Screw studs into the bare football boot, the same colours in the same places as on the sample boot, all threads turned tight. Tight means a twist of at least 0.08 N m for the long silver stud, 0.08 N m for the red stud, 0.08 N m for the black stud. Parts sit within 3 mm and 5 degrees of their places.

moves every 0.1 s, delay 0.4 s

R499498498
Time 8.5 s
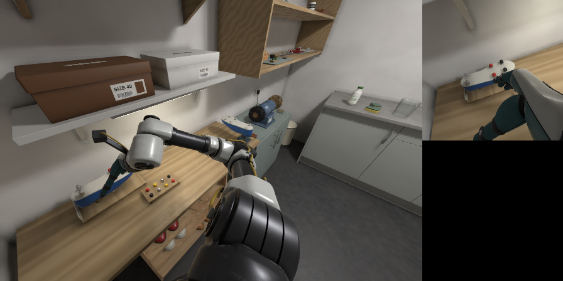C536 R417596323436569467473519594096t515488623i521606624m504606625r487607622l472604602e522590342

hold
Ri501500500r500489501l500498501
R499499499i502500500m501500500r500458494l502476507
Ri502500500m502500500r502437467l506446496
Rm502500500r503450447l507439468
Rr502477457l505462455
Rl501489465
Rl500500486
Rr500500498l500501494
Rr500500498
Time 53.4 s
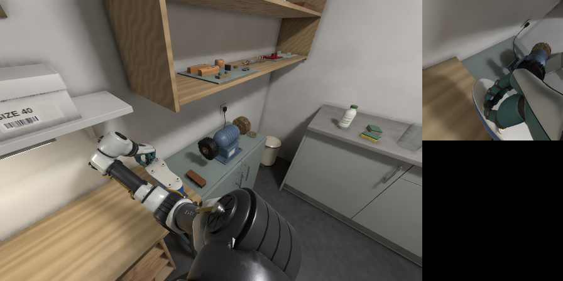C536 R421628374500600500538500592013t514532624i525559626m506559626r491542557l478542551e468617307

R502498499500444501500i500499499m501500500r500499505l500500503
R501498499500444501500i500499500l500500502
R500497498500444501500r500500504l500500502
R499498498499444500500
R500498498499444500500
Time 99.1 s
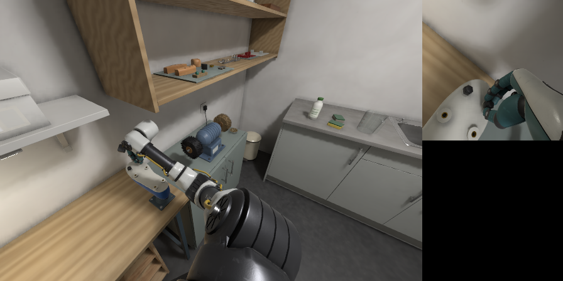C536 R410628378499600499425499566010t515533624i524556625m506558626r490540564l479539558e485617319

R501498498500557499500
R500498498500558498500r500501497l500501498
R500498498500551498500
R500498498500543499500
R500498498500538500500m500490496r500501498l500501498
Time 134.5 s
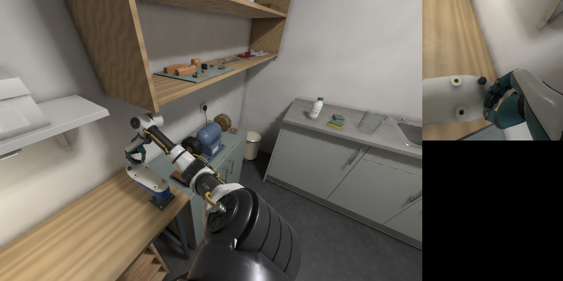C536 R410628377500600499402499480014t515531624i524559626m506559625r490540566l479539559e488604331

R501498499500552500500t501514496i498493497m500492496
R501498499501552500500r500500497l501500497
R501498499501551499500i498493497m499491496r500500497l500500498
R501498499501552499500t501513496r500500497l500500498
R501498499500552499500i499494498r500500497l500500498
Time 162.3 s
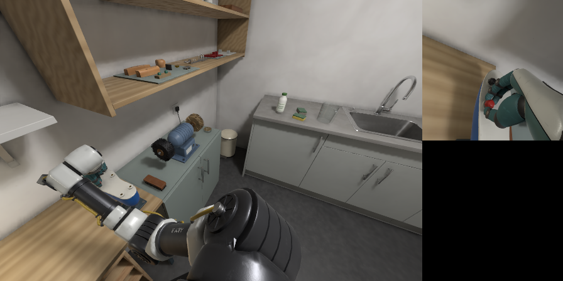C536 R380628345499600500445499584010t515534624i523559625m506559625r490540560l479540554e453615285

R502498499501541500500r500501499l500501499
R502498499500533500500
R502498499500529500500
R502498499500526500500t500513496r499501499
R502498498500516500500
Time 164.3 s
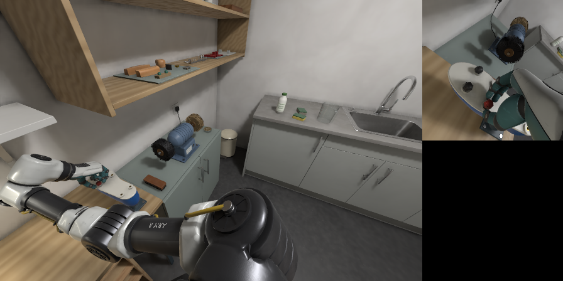C536 R380628345500600500527500596022t515528624i524565625m507565625r490540559l478540554e442601284

R501498499500444501500r500500502
R501498499500444500500r500500502
R501498499500444500500r500500502l501500501
R500498498499443500500r500500502
R500498498499443500500l501499501
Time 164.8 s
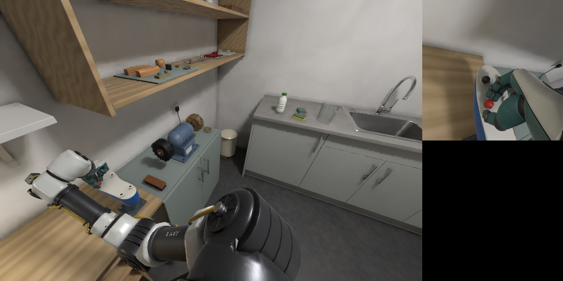C536 R380628345500600501437499578023t515528624i524565625m507565625r490540564l478540558e455616287

R500498499499444500500
R501498499499444500500
R501497499498448500500
R501497499498455500500
R501497499499461500500
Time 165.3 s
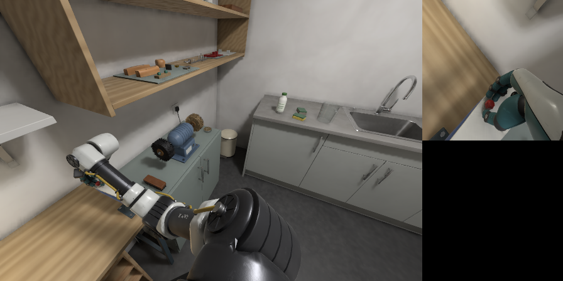C536 R380628345500600501401500490023t515528624i524565625m507565625r490540566l479539560e462612306

R501497498499471500500
R501497498500485500500
R502498498500495500500
hold
hold
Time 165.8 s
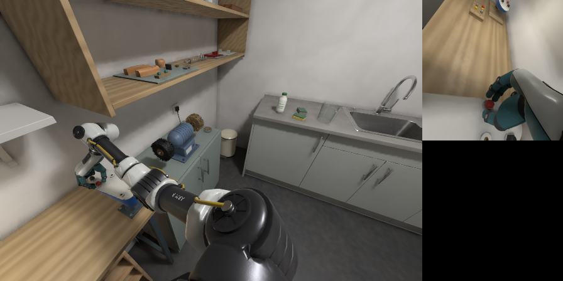C536 R380628345500600499435499424023t515528624i524565625m507565625r490540566l479539560e452593315

R500498498500502500500t500505500i500496500m500495500
R500498498500503500500
R501499498500503500500t500505500i500496500m500495500
R501498499500506500500t500499500i500496500m500495500
R501498499500519500500t500499500i500496500m500495500
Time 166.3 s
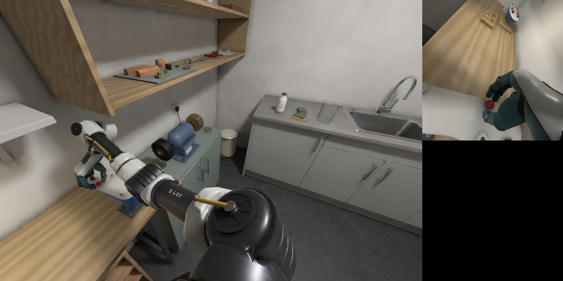C536 R380628345500600499438499422021t515529624i524564625m507565625r490540566l479539560e451591315

R501499498501533500500i500496501m500500499
R502499498501542500500t500502499i499500500m500498499
R501499499500549500500t501508498i499498499m499496498r500500499l500500499
R500499499500554500500t501513497i499496498m499492498r500500497l500500497
R500499499500556500500t501514496i499494497m499491496
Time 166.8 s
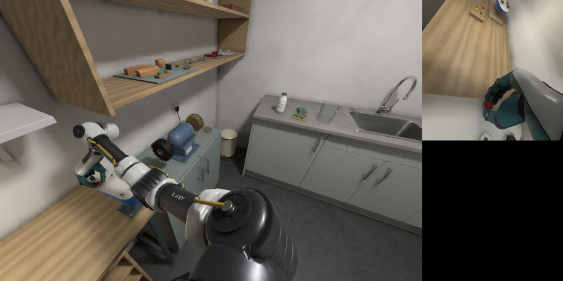C536 R380628345500600499420499440014t515530625i524558626m507559626r490540566l479539560e457600313

R501498499501556500500r500500497l501500497
R501499499501556500500t501513496m499490496r500500497l501501497
R501498499501556500500
R501498499501557499500r500500497l500500498
R501498499501556499500m500491496r500501497l500500498
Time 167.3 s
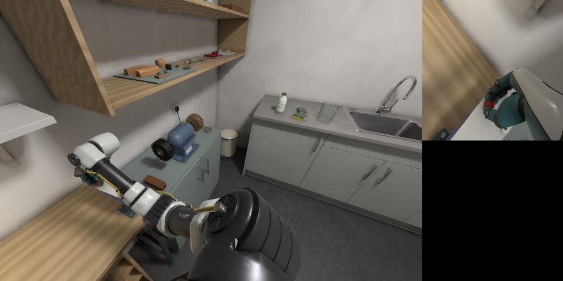C536 R380628345499600499404499529009t515534624i523557625m506559626r490540563l479539557e461616299

R502499499500556499500
R502498499500556499500
R502498499501554499500t499513496r500501498l500501498
R502498498501550499500
R502498498500541499500
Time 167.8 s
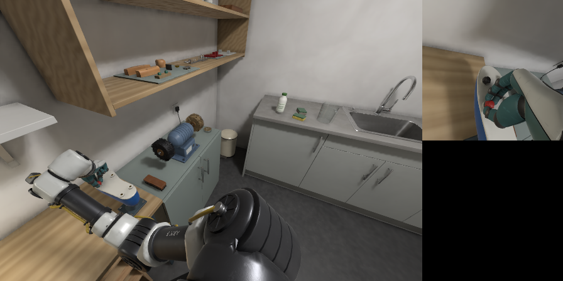C536 R380628345499600500472500596009t516534624i523557624m506559626r490540558l479540553e451612284

R502498498500532500500r499501499l500501499
R502498498500528500500
R502498498499526500500
R502498498499517500500
R502498498499507500500
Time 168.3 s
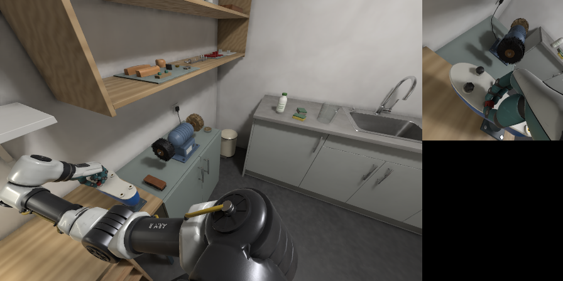C536 R380628345500600501549499587009t516534624i523557624m506559626r490542556l478541551e439595286

hold
hold
R502498498499499500500t498510497i499496499m500493497r500501500
R502498498500497500500t499503499i500499500m500498499
R502498498500496500500t500499500i500501500m500501500r500499500
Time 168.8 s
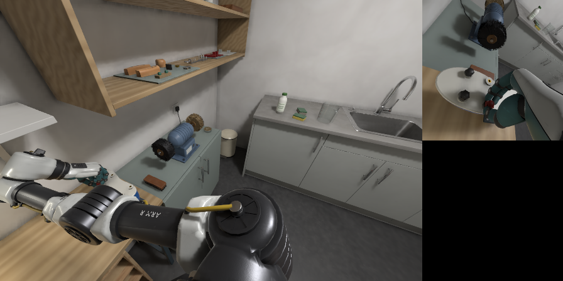C536 R380628345501600501569499573009t516534624i523557624m506559626r490542556l478542551e435582289

R502498497499494500500t500497500i500503500m500503500r500499500
R501498498499485500500t500496500i500505500m500505500
R501499498499474500500
R502499498500468500500m500504500r500500501l500499501
R501499499500463500500t499499500i500502500r500498503l500499503
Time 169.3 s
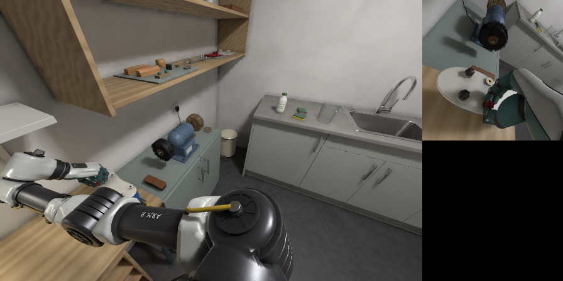C536 R380628345501600501565499576013t516532624i523559625m507560626r490542556l478542551e435585288

R501499499500456500500r500499506
R501499499500449500500i500502500r500499504l501499506
R501498499500446501500r500500503l501500504
R501498499500444501500r500500502l500500503
R501498499501443500500r500500502l500500502
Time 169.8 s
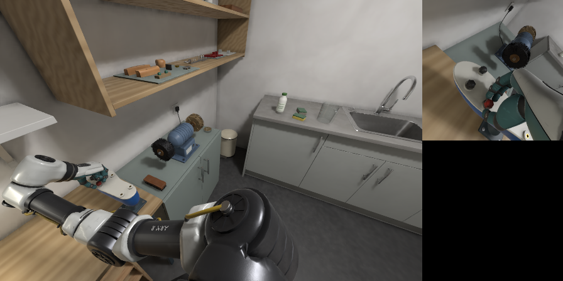C536 R380628345500600500512500599021t516529624i523564625m507566626r490540559l478540553e445605284

R501498499501444500500r500500502
R500498499500443500500r500500502
R500498499499444500500r500500502l501500501
R500498499499443500500r500500502
R501498499499443500500l500499501
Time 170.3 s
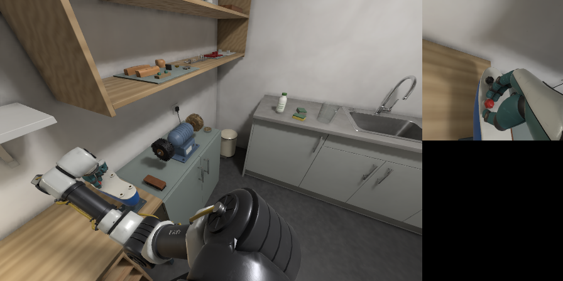C536 R380628345500600501425499566022t515528624i523565625m507566626r490540564l478540558e457617290

R501498499499443500500
R501497499498447500500
R501497498498454500500
R501497498499460500500
R501497498499469500500l501500500
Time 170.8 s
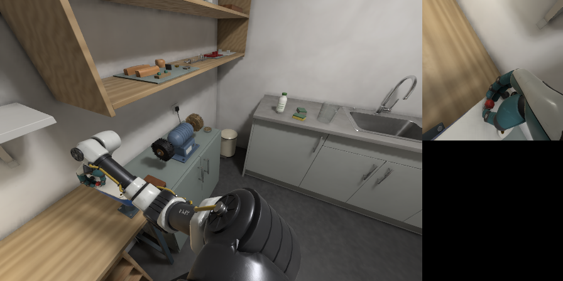C536 R380628345500600501404500472022t515528624i523565625m507566626r490540566l478539560e461609309

R501497498499483500500
hold
hold
hold
R501498499501502500500t500504500i500497500m500494499
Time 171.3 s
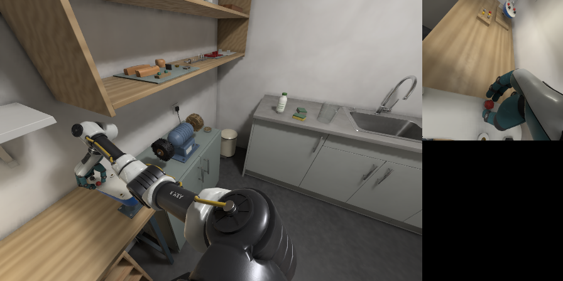C536 R380628345500600499438499422022t515528624i523565625m507566626r490540566l479539560e452591315

R501498499501503500500t500505500
R501498499500503500500i500497501m500494500
R501498499500506500500t500504500i500497500m500496500
R500498498500518500500t500499500i500496500m499500500
R501498498500532500500i500495500m500501500
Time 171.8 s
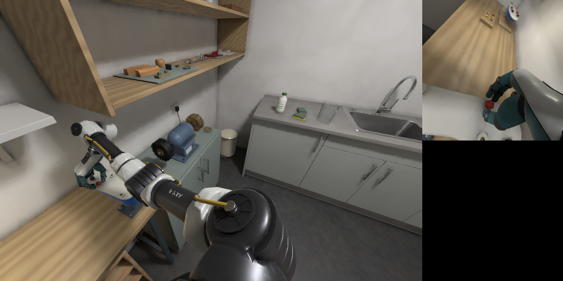C536 R380628345500600499437499423016t515531624i524563625m507561625r490540566l479539560e452592315

R501499498500541500500i500496500
R501499499501548500500t500502500i500500499m500499500
R501499499501552500500t500508498i499498498m500496498r500500499l500500499
R501499499500555500500t501513496i499495498m499493497r500500497l500500497
R500498499500556500500t501514495i499493498m499492496
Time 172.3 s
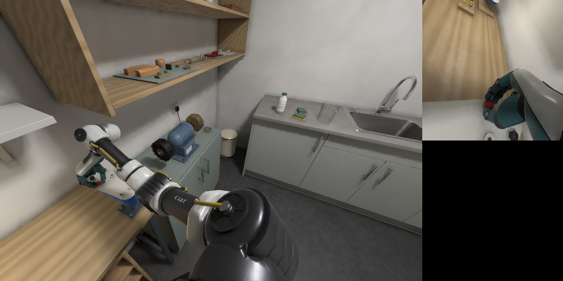C536 R380628345500600499412499453014t515531625i524558626m507561626r490540566l479539560e459604312

R500498499501557500500t501512496r500500497l501500497
R500498499501556500500m500493497r500500497l501501497
R500498499501556500500m500494498
R500498499501556499500r500500497l500500498
R501498499501557499500t501512496i498494498r500501497l500500498
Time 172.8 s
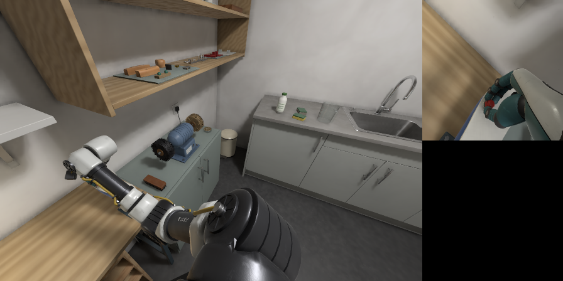C536 R380628345499600499411499546009t515535624i524558625m506559625r490540563l479539557e460617295

R501498499501556499500
R501498499501554499500
R501498499500551499500m500495498r500501498l500501498
R501497499500542500500
R501497499500533500500
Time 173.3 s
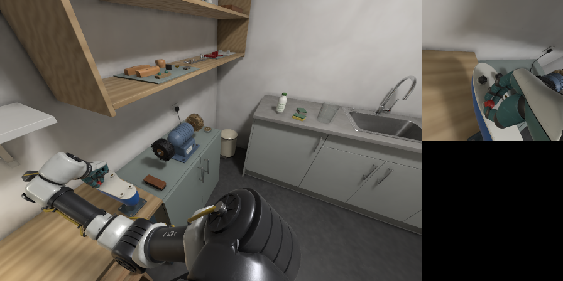C536 R380628345499600501489499599009t515534624i524558625m506559625r490540559l479540553e448610284

R501498499500528500500r499501499l500501499
R502497499500526500500t500508498i499496499m500497499
R502497498500517500500r500501499
R502497498500507500500t500509497i499495498r500501499
Rt500511497
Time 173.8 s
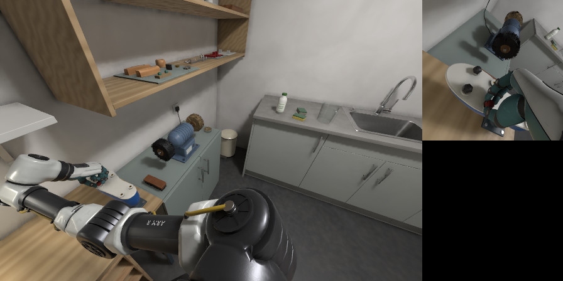C536 R380628345501600501556499583009t515534624i524558625m506559625r490542557l478541551e437590287

Rt501513496i499494498m500495498
hold
Rt500507498i499497499m500497499
R502498498500499500500t500501500i499500500m500500499
R502498498500497500500t500498500i500502500m500502500
R502498498500496500500t500496500i500504500m500504500
R501498498500490501500t500496499m500505500
R500498498500480501500t500497500i500503500
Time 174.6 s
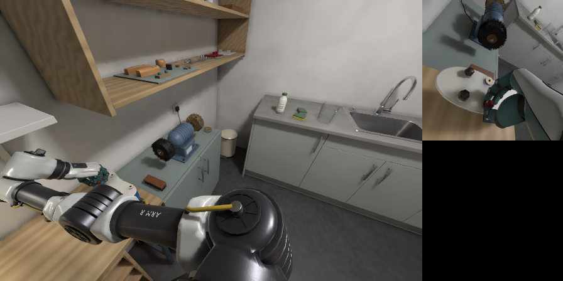C536 R381628345501600501568499573010t515534624i524558625m506559625r490543556l478542551e435583289

R501499498500472500500t500499500i500503500r500499502l500499501
R501499499501467500500r500498506l501498505
R501499499500460500500i500502500r500499504l500499504
R501499498500452500500r500498504l500500504
R501498499500448500500r500499505l500499504
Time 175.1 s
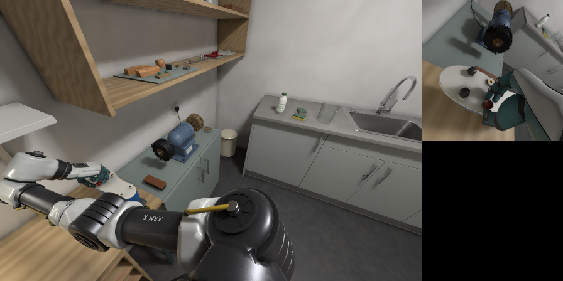C536 R380628345500600500552500585020t515529624i524563625m506564625r490543556l478542551e439595286

R501498499501445500500t500499500l501499504
R501498499501444500500l501499503
R501499499500444500500r500500502
R500498499500444500500
R500498499500443500500
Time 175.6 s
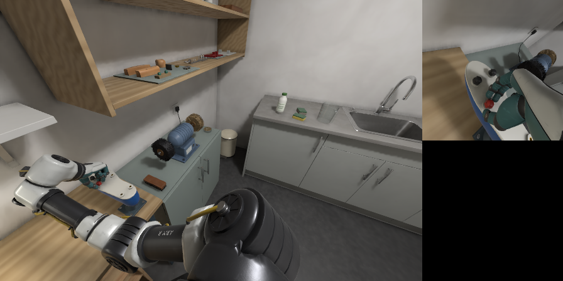C536 R380628345500600500476500597021t515529624i524565625m506565625r490540563l478539557e451613284

R501498499499443500500
R501498499499444500500
R501497499498444500500
R501498499498444500500
R501497499498450501500
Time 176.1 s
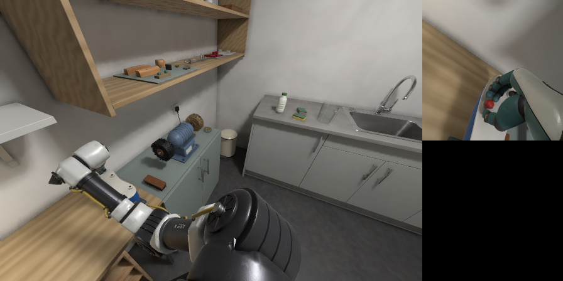C536 R380628345500600501406499533022t515528624i524565625m506565625r490540566l479539559e461616300

R501497499499458501500
R501497498499463500500
R501497498500474500500
R501497498500488500500
hold
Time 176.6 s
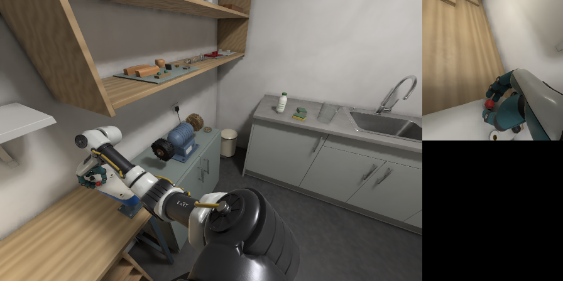C536 R380628345499600499418499443022t515528624i524565625m506565625r490540566l479539559e456600314

hold
hold
hold
R501499498500501500500t500504500i500496500m501496500
R500498498500502500500
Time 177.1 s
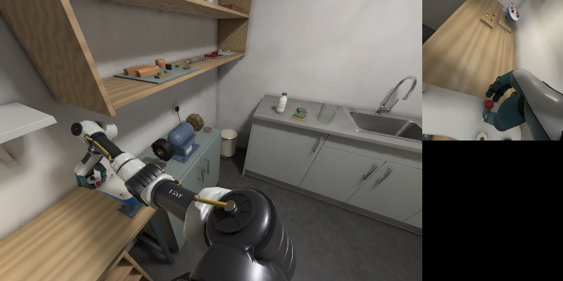C536 R380628345499600499438499422022t515528624i524565625m506565625r490540566l479539559e452591315

R501498498500503500500t500504500i500496500m500496500
R501498498500506500500t500504500i500496500m500496500
R501499498500519500500i500496500m500496500
R501498499500532500500t500499500i500495500m500501500
R502499499500540500500t500502500i499499500m500499500
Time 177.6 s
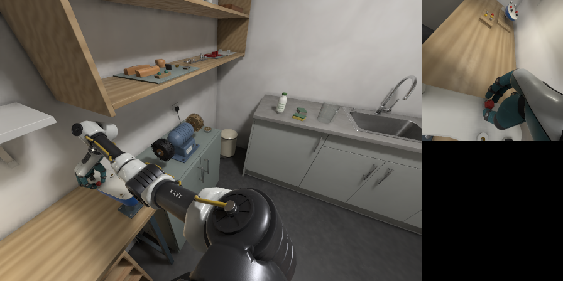C536 R380628345499600499436499423015t515531624i524561625m507561625r490540566l479539559e452592315

R501499499501547500500t502508498i499498499m500497499r500501499l500500499
R500499498501553500500t502513496i498495497m499493497r500500497l501500497
R500499498500556500500t502514495i498493497
R500498498500556500500t502514496i498492498m499492497r500500497
R500498498501556500500i499493498r500500497l501500497
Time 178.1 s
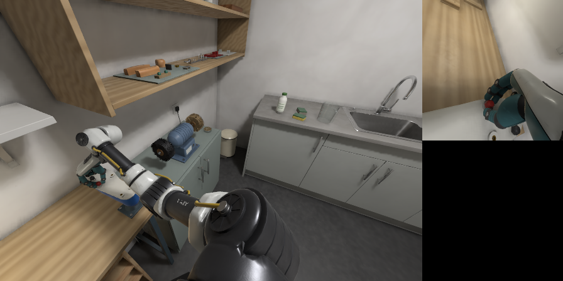C536 R380628345499600499405499469012t514533624i524559626m507560626r490540566l479539559e461608310

R500498499501557500500r500500497
R500498499501556499500r500500497
R500498499501556499500r500500497l500500498
R500498499501556499500
R500498499501556499500
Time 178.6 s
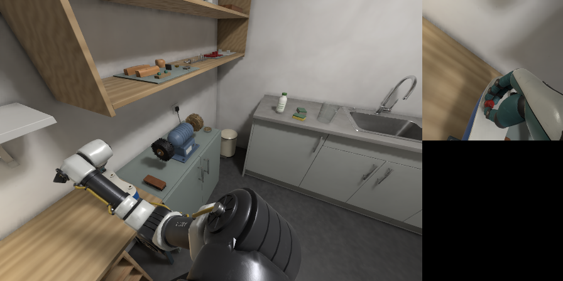C536 R380628345498600500422499562010t514533624i524558625m506559626r490540561l480539555e458617291

R500498499500554499500r500501498l500501499
R501498499500551499500t502512496i499495498
R501498499500542500500t502511497i499496499m500495497
R501498499500533500500t502512496i498495498m500494497r499501499l500501499
R501498499500527500500t503514496i498494498
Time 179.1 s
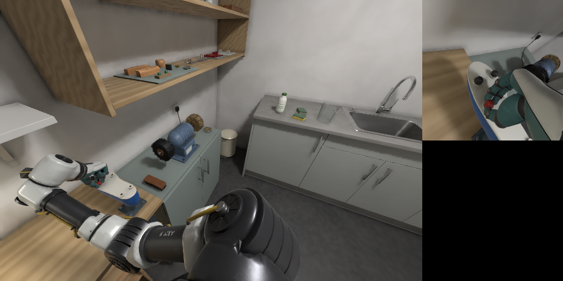C536 R380628346500600501508499600010t514533624i524558625m506559626r491540558l479539552e445606284

R501497499500526500500t503511497i499495499m500494498r499502499l500501499
R502497498500518500500t503510497i499496499m500495498
R502498498500508500500l500501500
Rm500494497r500501500
hold
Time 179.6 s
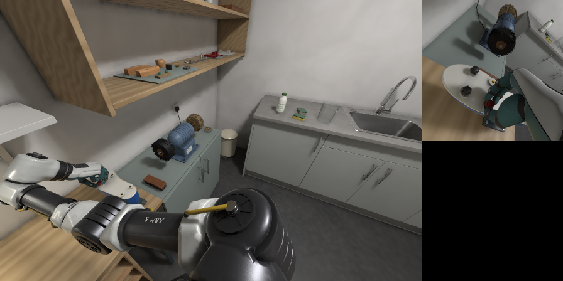C536 R380628345501600501563499578011t513533624i524558625m506559626r490541556l478541551e436586288

Rt502512497
Rt501507498i500497499m500496498
R501498498500499500500t500501500i500499500m500499500
R501498498500497500500t500498500i500502500m500502500
R501498498500496500500t500496500i500504500m500504500
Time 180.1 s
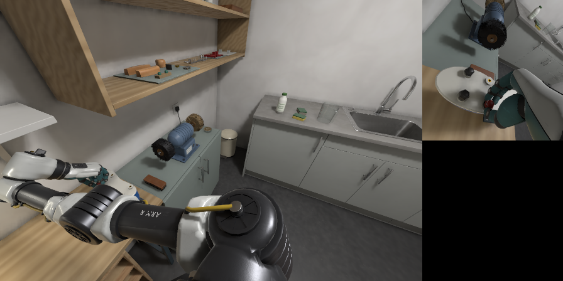C536 R380628345501600501568499573011t514533624i524558625m506559626r490543556l478542551e434583289

R501498498500492500500t500495500i500507500m500507500r500499501l500499501
R501498499500482500500t501496500m500505500r500500503l500500503
R501499499500473500500t501499500r500499504l500499504
R501498498501468500500t501501500i500501500r500497505l501497504
R501498498501461501500r500498506l501498505
R501499498500453500500
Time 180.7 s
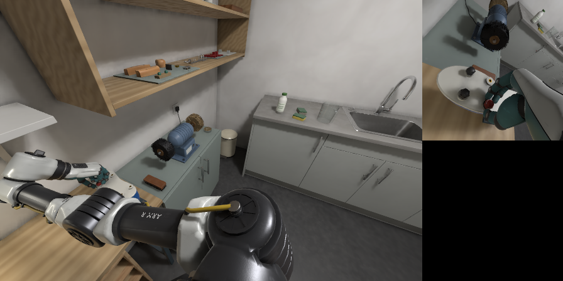C536 R380628345501600500561499579021t514528625i524564626m506564626r490542557l478541552e437590288

R502499499500448500500r500501503
R501498500500445500500r500500502l500500502
R501498500500444500500
R501497499500444500500
R500498499500444501500
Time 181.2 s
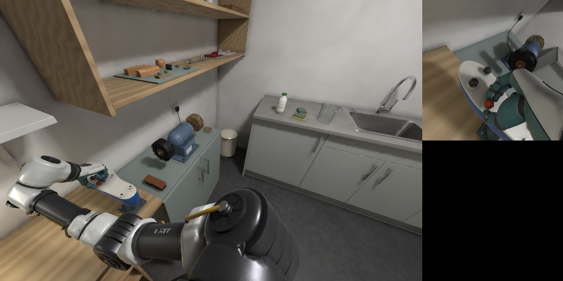C536 R380628345500600500497500600023t515528625i524566626m506566626r490540565l478539558e448610283

R500498499500443501500
R501498499500443500500
R501497498499444500500
R500497499499444500500
R501498499499444500500
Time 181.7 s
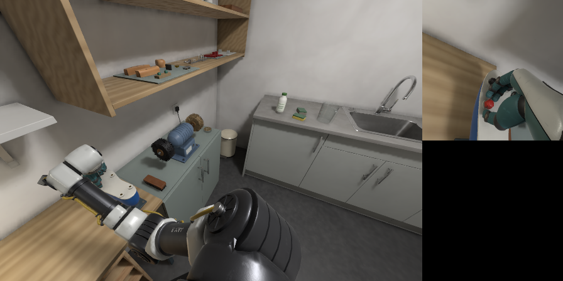C536 R380628345499600501415499553023t515528625i524566626m506566626r490540566l478539560e460617295

R501498499499449500500
R501497499498457500500
R501497498499462500500
R501497498500473500500
R501497498500487500500
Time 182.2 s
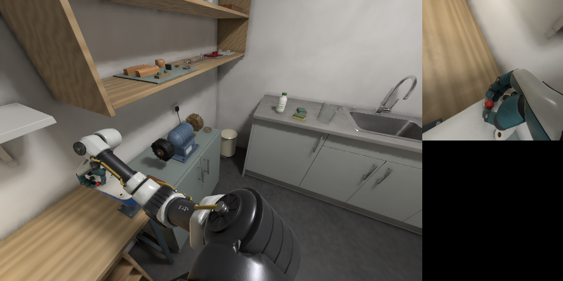C536 R380628345499600501409500458023t515528625i524566626m506566626r490540566l478539560e458604312

hold
R502498499500500500500
hold
Rt500505500i500494500m500494500
R501498498500501500500
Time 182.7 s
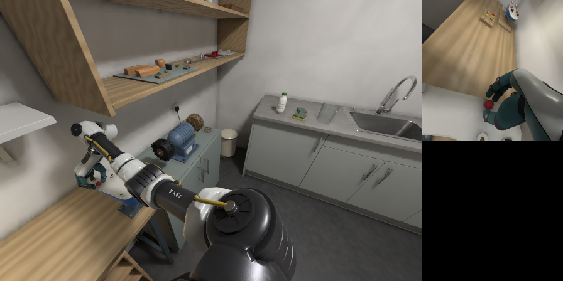C536 R380628345500600499438499422023t515528625i524566626m506566626r490540566l478539560e452591315

R501498498500502500500t500505500i500493500m500494500
R501499498500504500500t500501500i500493500m500494500
R501499498500508500500i500493500m500494500
R501499498500520500500t501505499i499497499m500498499
R501499499500532500500t502512497i498497498m500497497r500501498l501500498
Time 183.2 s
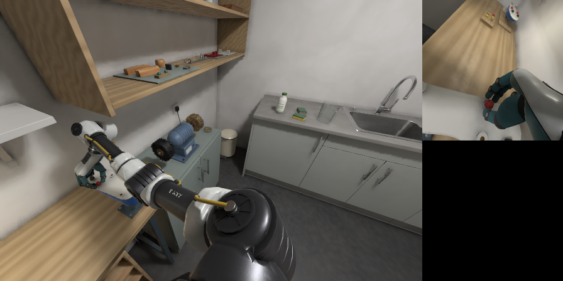C536 R380628345500600499437499422014t515532625i524561626m506561626r490540566l478539560e452592315

R502499499500541500500t503518494i498496497m500495496r500500497
R501499499501549500500i499494497m499493496r500500497l501500497
R500499498501554500500t503515495i499492497r500500497l501500497
R500498498500556500500m499491496r500500497
R500498498500556500500t503514496r500500497l501500498
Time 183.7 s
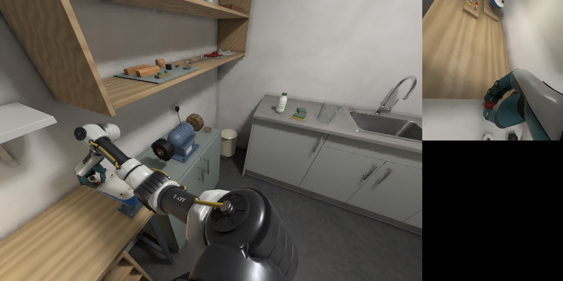C536 R380628345499600499415499447011t514532625i524558626m506559626r490540565l479539559e459605312

R500498498501556500500r500500497l500500498
R500498498501557499500
R500498499501556499500r500501497l500500498
R500498499501556499500
R501498499501557499500
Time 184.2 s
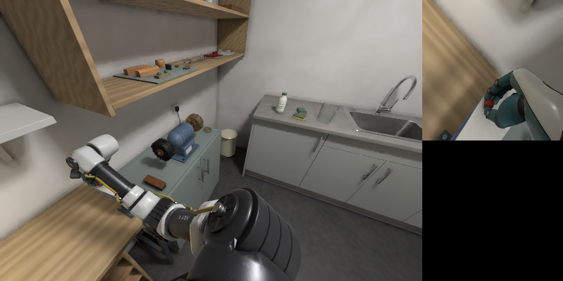C536 R380628345499600499408499538010t514534624i525557625m506559626r490540561l479539555e460617295

R500498499501556499500r500501499l500501499
R500498499500554499500
R501498499500550500500
R501498499501541500500t504514496i498495498m500493497r499501499l500501499
R501498499501532500500t504515495i498494498m500493497
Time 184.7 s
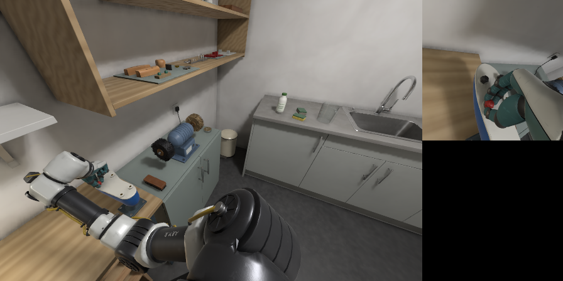C536 R380628345499600500481499598010t514533624i525557625m506559626r490541557l479539553e448609284

R501498499500527500500r499501499l500501499
R501498499499525500500t504511497i499496499m500494498r500501499
R502498498500517500500i499495498m500494497
R502498498500508500500i499496498
hold
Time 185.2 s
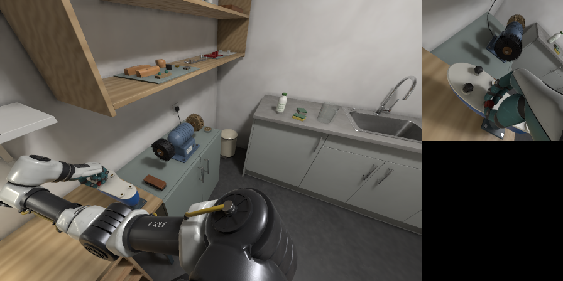C536 R380628345500600501553499585010t514533624i524557625m506559626r490542556l478541551e437591287

hold
R502498498500499500500t502509498i499496499m500495498
R501498499500497500500t501503499i500499500m500498499
R501498499500496500500t500499500i500501500m500501500
R501498499500494500500t500497500i500503500m500503500
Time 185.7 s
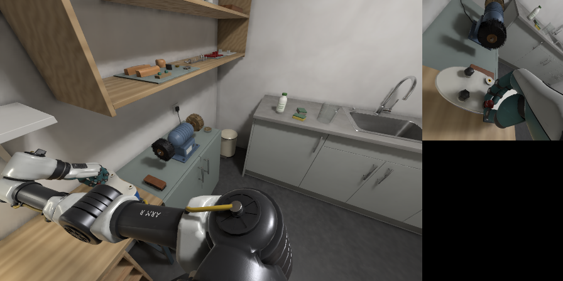C536 R381628345501600501569499573011t515533624i524557625m506559626r490543556l478541551e434582289

R501498498500485500500t500495500i500505500m500506500
R501498498500475501500i500506500m500506500r500499502l500499501
R501499498500469501500t501498500r500498506l501498505
R501498498500464500500t501500500i499503500m500501500r500499504l500499504
R501498498501456500500t500501500r500499507l500499503
